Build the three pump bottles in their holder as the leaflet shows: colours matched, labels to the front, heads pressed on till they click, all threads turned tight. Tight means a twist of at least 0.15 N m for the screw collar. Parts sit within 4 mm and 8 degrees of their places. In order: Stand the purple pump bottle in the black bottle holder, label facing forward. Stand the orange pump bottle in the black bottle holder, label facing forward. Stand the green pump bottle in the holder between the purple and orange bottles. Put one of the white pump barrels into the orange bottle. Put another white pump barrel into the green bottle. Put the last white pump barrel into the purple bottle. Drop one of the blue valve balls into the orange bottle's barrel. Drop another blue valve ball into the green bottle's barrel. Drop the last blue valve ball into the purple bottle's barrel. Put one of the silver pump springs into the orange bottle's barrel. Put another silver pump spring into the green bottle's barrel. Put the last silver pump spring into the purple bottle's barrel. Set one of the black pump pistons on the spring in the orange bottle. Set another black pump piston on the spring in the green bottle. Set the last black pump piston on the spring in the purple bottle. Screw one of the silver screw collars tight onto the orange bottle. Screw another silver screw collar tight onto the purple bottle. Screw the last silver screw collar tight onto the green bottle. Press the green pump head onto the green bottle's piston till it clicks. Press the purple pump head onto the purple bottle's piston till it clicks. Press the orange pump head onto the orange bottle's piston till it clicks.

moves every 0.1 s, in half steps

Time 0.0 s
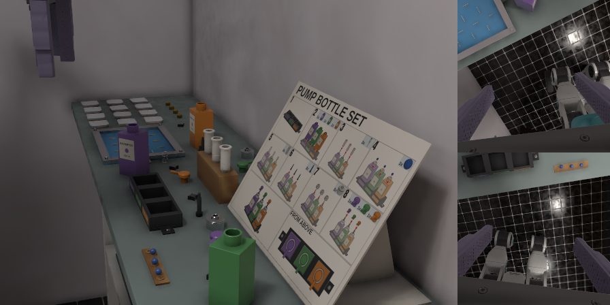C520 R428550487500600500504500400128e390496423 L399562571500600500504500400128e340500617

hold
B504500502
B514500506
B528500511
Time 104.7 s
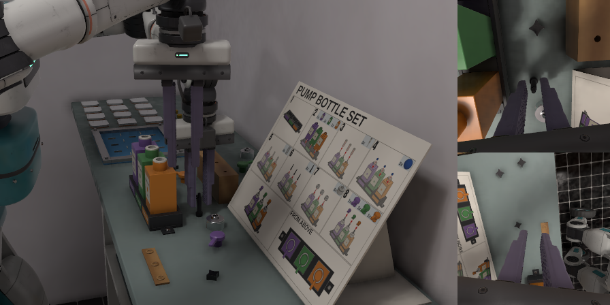C520 R485576441500600500400500495021e440526384 L487623511500600500592500540021e451537575

L500500500500500498479
hold
hold
hold
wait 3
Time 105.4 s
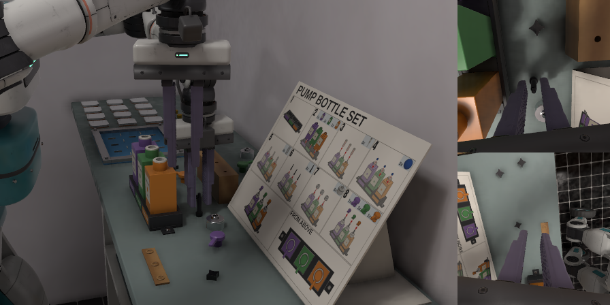C520 R485576441500600500400500495021e440526384 L487623511501600500592500540021e451537575

hold
hold
hold
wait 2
L498468500
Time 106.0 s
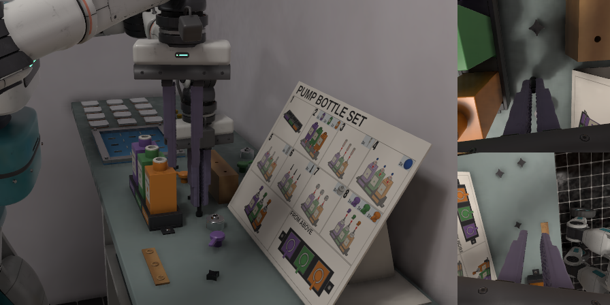C520 R485576441500600500400500495021e440526384 L487623511501600500592500540008e451537575

L496434499
L487412497
L476402493
L465400489
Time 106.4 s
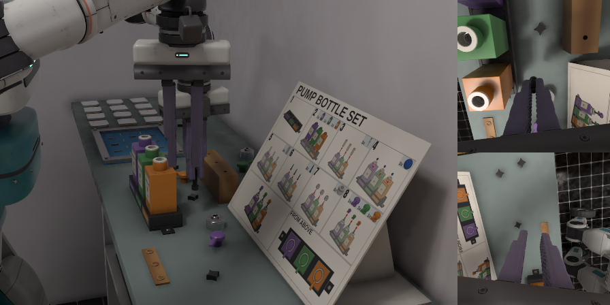C520 R485576441500600500400500495021e440526384 L484606511501600499592499540008e449528577

L456404487
L450414484
L445428483
L452456484
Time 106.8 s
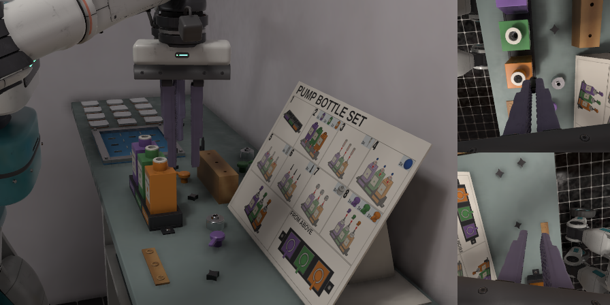C520 R485576441500600500400500495021e440526384 L473586507501600500592499540008e445517577

L463484488
L478506492500500502500
L493514497
L500514500
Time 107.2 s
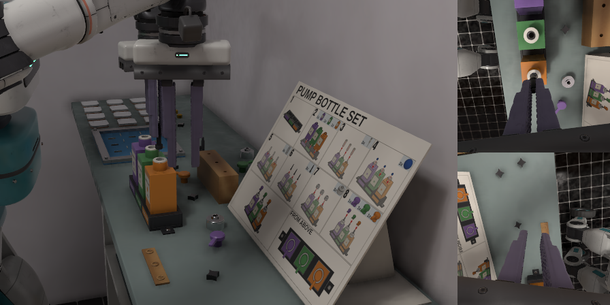C520 R485576441500600500400500495021e440526384 L468586505500600500592500540008e445516577

L500512500
hold
hold
hold
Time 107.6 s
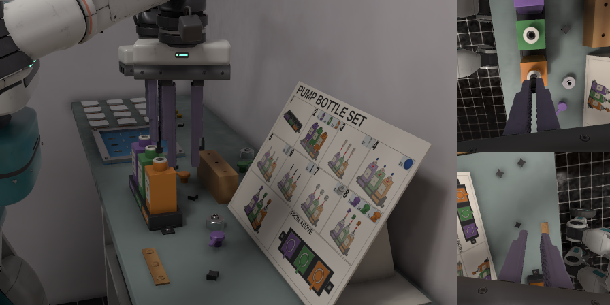C520 R485576441500600500400500495021e440526384 L468587505500600500592500540008e445517577

L502508500
L502518500e502502498
L500522500
L500516500
